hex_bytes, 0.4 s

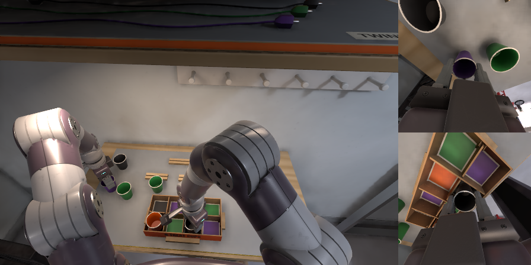R -21 691 263, 0 100 0, 67 0 -75, 46. L -375 694 429, 0 100 0, 66 0 -75, 50. Base. Camera 765, 0 70 72, 100 0 0

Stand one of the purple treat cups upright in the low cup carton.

8027FB7FF80080080086F7FD8007CA80080080080A800800800
